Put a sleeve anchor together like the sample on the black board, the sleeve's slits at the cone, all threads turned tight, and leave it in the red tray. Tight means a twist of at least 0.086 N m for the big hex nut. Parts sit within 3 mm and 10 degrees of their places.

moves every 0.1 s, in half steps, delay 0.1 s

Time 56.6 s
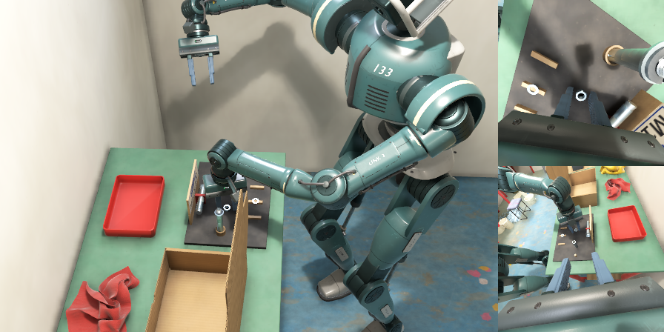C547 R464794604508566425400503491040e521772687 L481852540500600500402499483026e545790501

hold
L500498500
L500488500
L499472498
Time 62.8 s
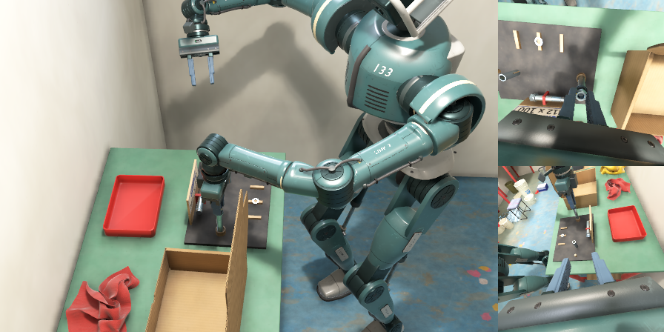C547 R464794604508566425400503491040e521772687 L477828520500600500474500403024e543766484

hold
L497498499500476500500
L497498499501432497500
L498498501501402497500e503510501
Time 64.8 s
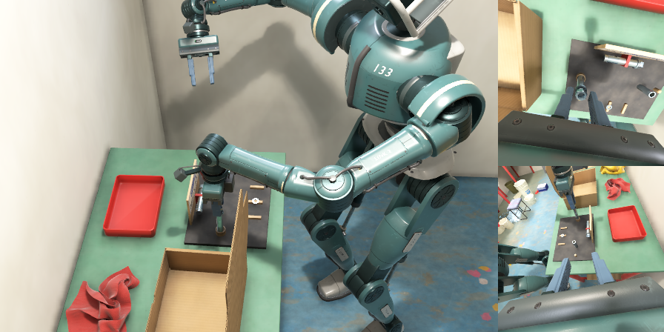C547 R464794604508566425400503491040e521772687 L477827520500600500506500600029e544772485

L500500500499392498500
L500500500499392498500
L500502500499392498500e502518506
L500502500499392498500
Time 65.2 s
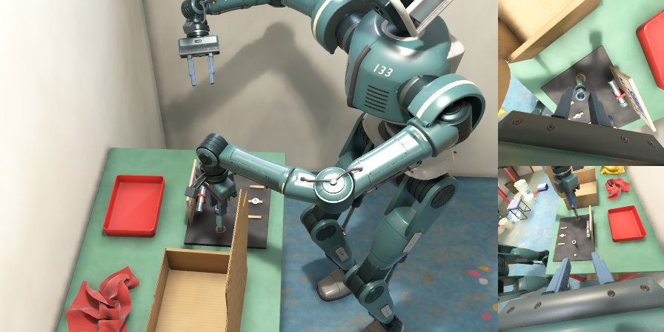C547 R464794604508566425400503491040e521772687 L477827520500600500432500574029e545774486

L501500502499392498500
L500498500499392498500
L500502500499392498500
L500502500500414500500
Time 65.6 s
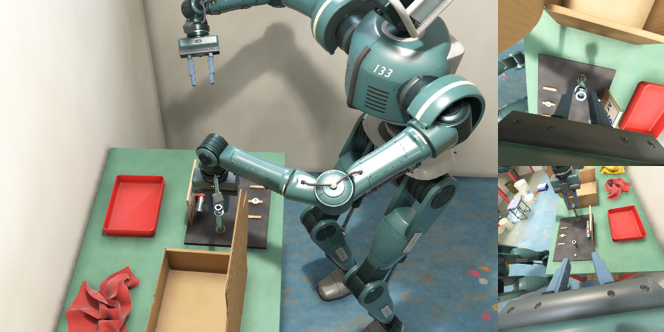C547 R464794604508566425400503491040e521772687 L477827520500600500400500502029e545777487

L500500500500458500500
hold
hold
L500500500500500500500
hold
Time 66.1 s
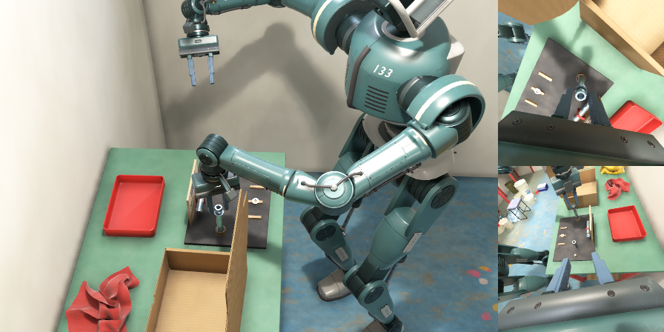C547 R464794604508566425400503491040e521772687 L477828520500600500404500474029e545778487

hold
L500500500500500500471
hold
hold
hold
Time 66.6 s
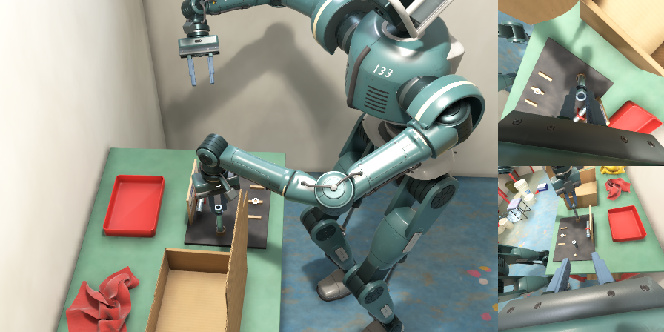C547 R464794604508566425400503491040e521773687 L477827520500600500404500474019e545778487

hold
hold
L500502500500524500500
L500502500500568500500
L500504500501598502500
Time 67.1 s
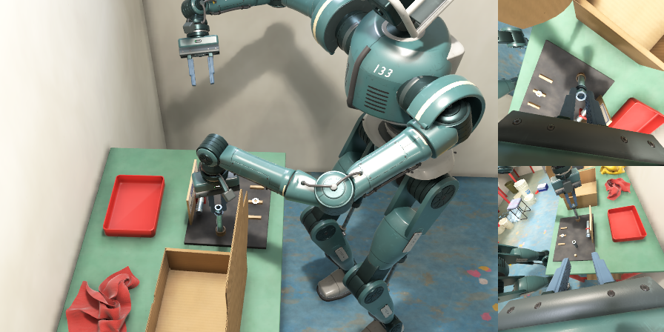C547 R464794604508566425400503491040e521773687 L477828520500600500401500487018e545778487

L500504500501606502500
L500506500501608502500
L500506500501608502500
L500506500501608502500
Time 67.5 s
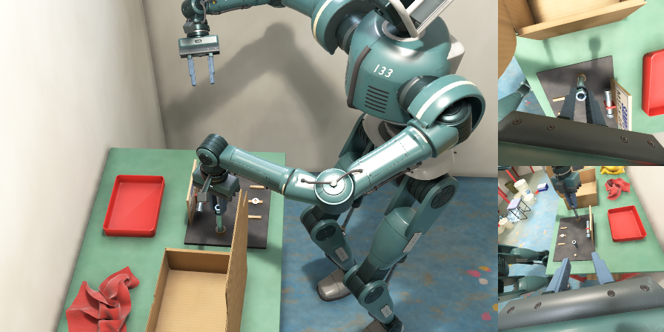C547 R464794604508566425400503491040e521772687 L477828520500600500421500561018e545775486

L498508501501608502500
L498508501501610502500
L499508503501610502500
L498506501501608502500
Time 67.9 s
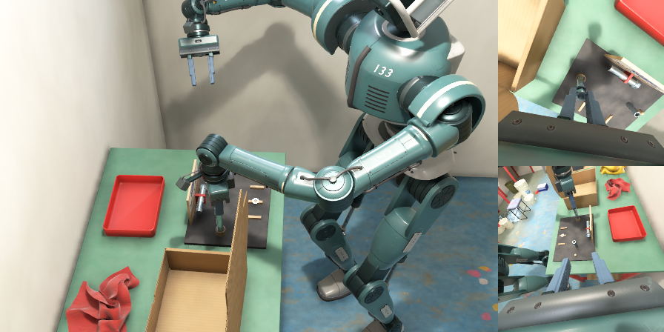C547 R464794604508566425400503491040e521773687 L477828520500600499490501599018e544773486

L500506500503608501500
L500506500503608501500
L501506502501608502500
L499506503501608502500
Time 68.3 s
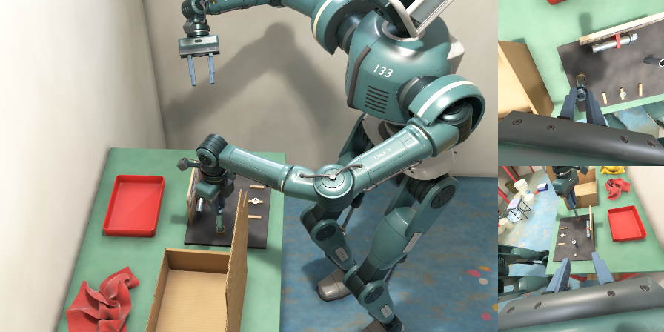C547 R464794604508566425400503491040e521773687 L477828520500600499564500577018e544771485

L498506501503610501500
L498506501503610501500
L500506500501608502500
L500506500501608502500
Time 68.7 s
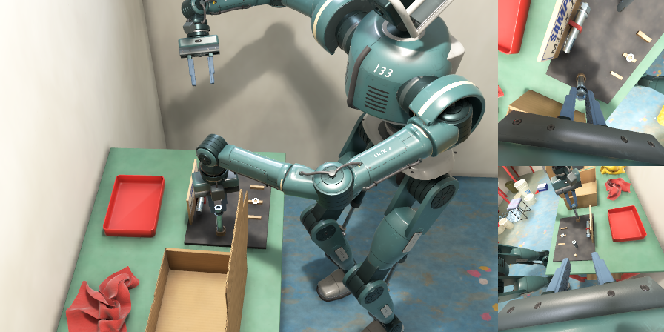C547 R464794604508566425400503491040e521773687 L477828520500600500600500506018e544769485

L498506501501608502500
L498506501501608502500
L498506501501608502500
L498504501501610502500
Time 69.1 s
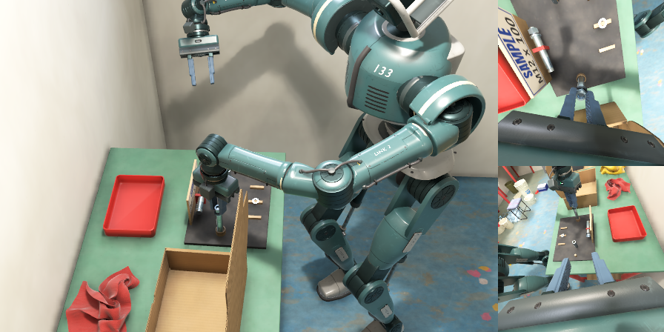C547 R464794604508566425400503491040e521773687 L477828520500600499574499433018e543767485

L498504501501610502500
L498502501501608504500
L498502501501608504500
L498500501501584502500
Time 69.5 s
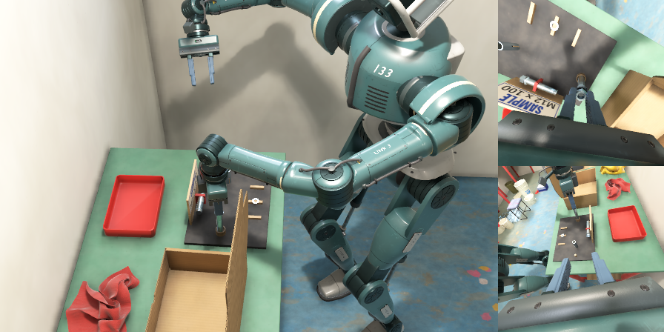C547 R464794604508566425400503491040e521773687 L477828520500600499502499400018e543766485

L499500503500542500500
hold
hold
L500500500503500501500
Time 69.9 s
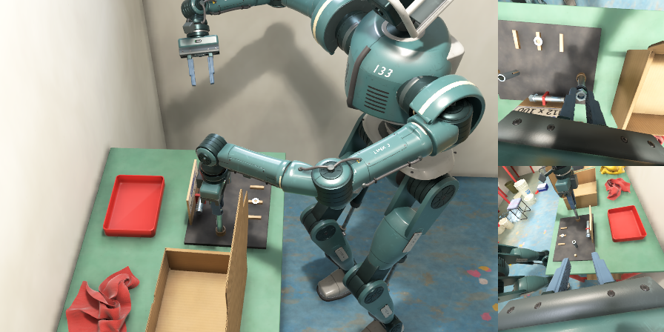C547 R464794604508566425400503491040e521773687 L477828520500600499474499403018e543766485

hold
hold
hold
L500500500500500500511
hold
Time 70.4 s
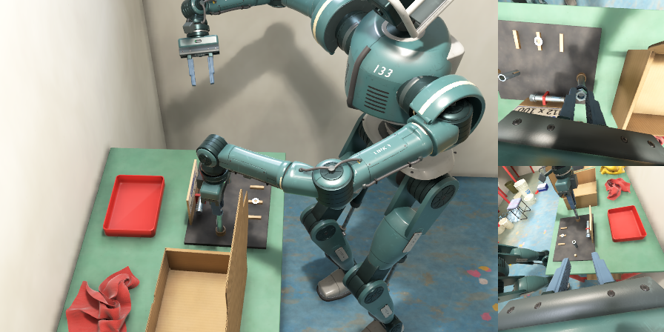C547 R464794604508566425400503491040e521772687 L477828520500600500474500404018e543766484

hold
hold
L500500500500476500500
L500500500500434500500
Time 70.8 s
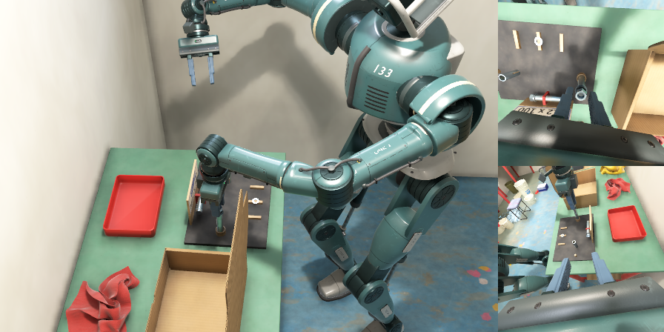C547 R464794604508566425400503491040e521772687 L477828520500600500474500404029e543766484

L500498500499402498500
L500498500499392498500e499512504
L500500500499392498500
L500500500500392500500
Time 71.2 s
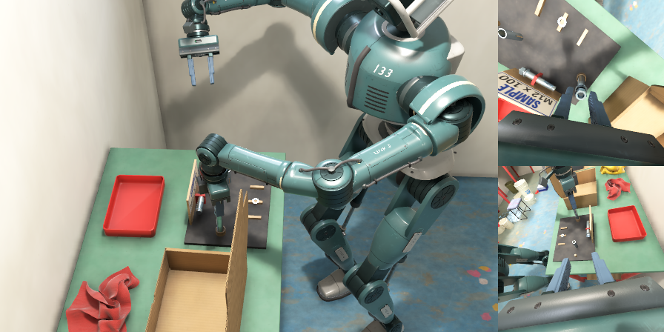C547 R464794604508566425400503491040e521772687 L477828520500600499535499406029e543767485

L500500500500392500500
L500500500501392497500
L500500500501392497500
L500500500500392500500
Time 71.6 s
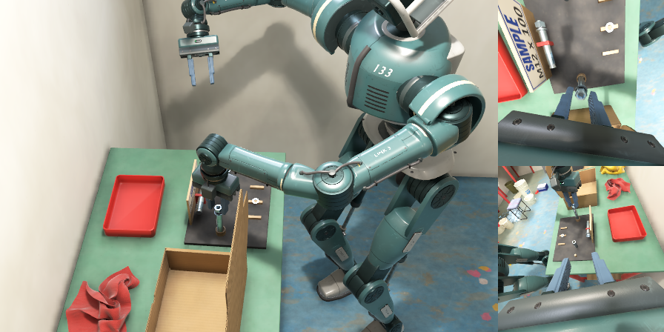C547 R464794604508566425400503491040e521772687 L477828520500600500592500460029e544768485

L500500500500392500500
L500500500499392498500
L500502500499390498500
L500502500499392498500
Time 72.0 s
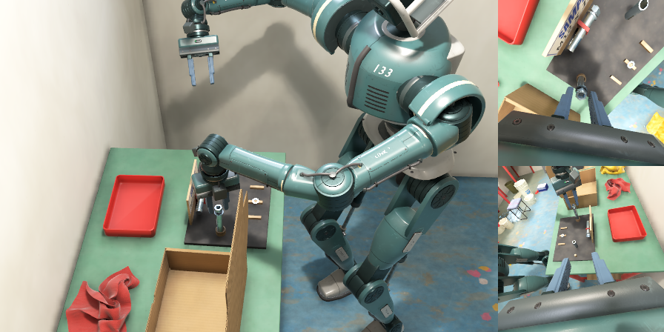C547 R464794604508566425400503491040e521772687 L477828520500600500592500538029e544769485

L502500499499392498500
L500500500499392498500
L500500500500392500500e504516501
L500500500500392500500
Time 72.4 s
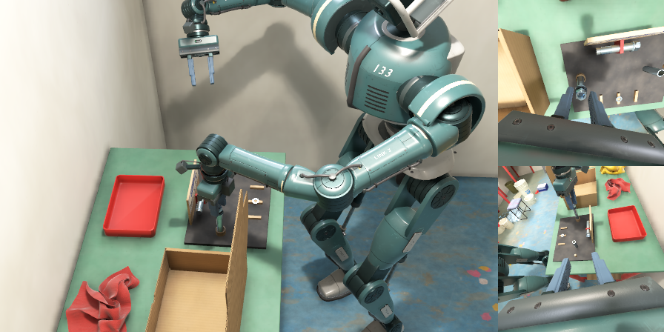C547 R464794604508566425400503491040e521772687 L477828520500600500536500593029e544771485

L500500500499390498500
L500500500499390498500
L500502500499392498500
L500502500499392498500
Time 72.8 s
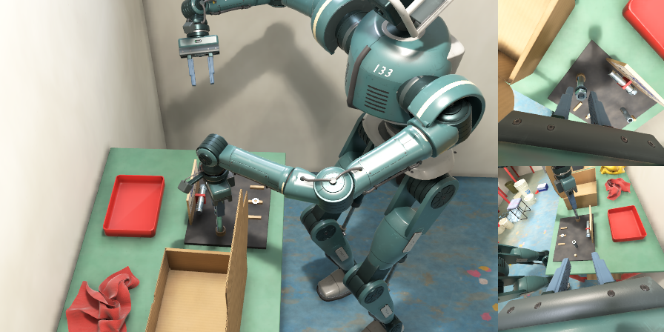C547 R464794604508566425400503491040e521772687 L477828520500600500457500590029e544773486

L500500500499392498500
L500500500500392500500
L500500500500392500500
L502500499499392498500
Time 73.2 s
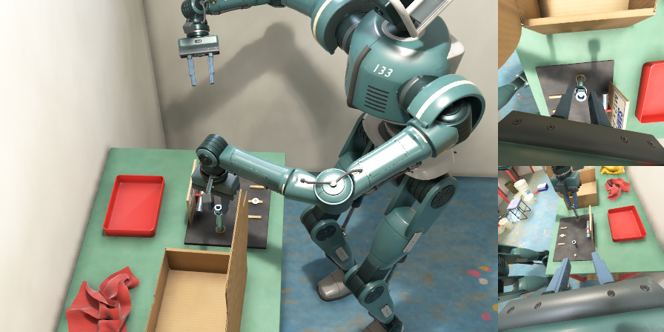C547 R464794604508566425400503491040e521772687 L477828520500600500405500532029e545775486

L501500502499416498500e501514508
L500500500500458500500
hold
hold
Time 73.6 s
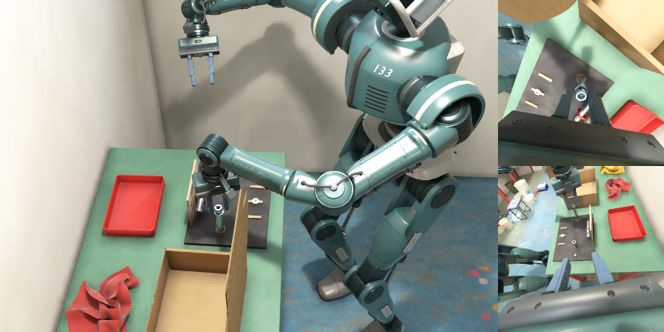C547 R464794604508566425400503491040e521772687 L477828520499600500403499474029e545778487

hold
L500500500499502498471
hold
L501500502500500500500
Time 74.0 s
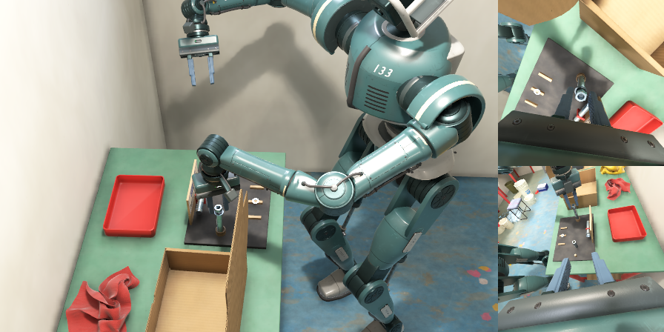C547 R464794604508566425400503491040e521772687 L477828520500600500403500474024e545778487

hold
L500502500500524500500
L500502500503568501500
L500504500503598501500
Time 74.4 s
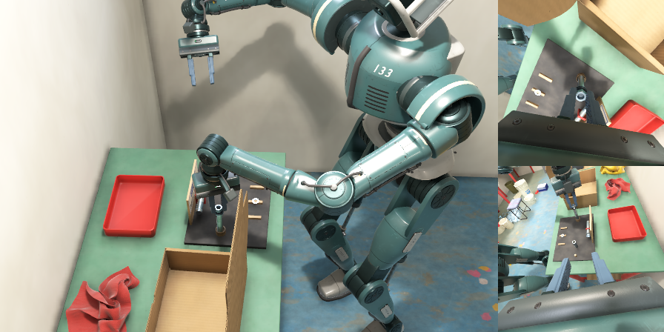C547 R464794604508566425400503491040e521772687 L477828520500600499402500481018e545778487

L500504500501606502500
L499506503501608502500
L499506503501608502500
L500508500501608502500
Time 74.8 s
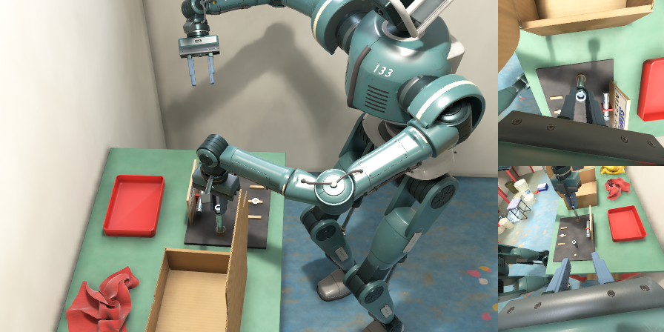C547 R464794604508566425400503491040e521772687 L477828520500600500416500554018e545775486

L500508500501610502500
L500508500501610502500
L500508500501608502500
L500508500501608502500
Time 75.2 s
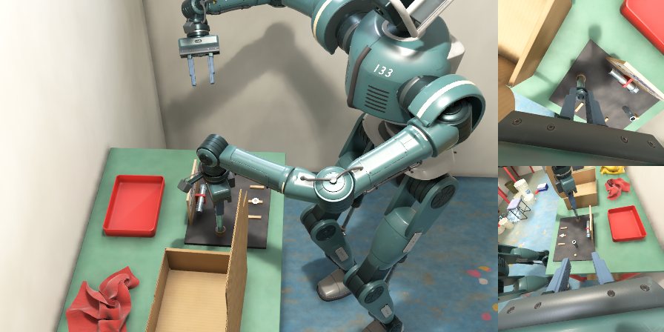C547 R464794604508566425400503491040e521772687 L477828520500600500481500598018e544773485

L500508500500608500500
L500508500500608500500
L500508500501608502500
L500508500501610502500
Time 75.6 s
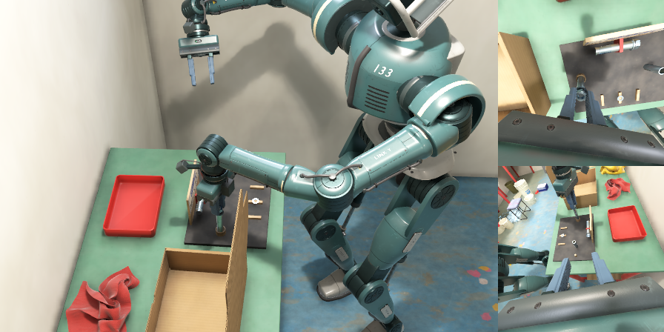C547 R464794604508566425400503491040e521772687 L477828520500600499557501582018e544771485

L500506500501610502500
L500506500500608500500
L498506501500608500500
L498506501503608501500
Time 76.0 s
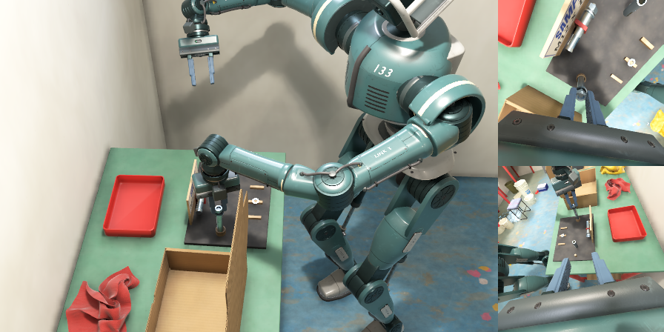C547 R464794604508566425400503491040e521772687 L477828520500600499599500515018e544769485

L500506500503610501500
L500506500501610502500
L500506500501608502500
L500506500501608502500
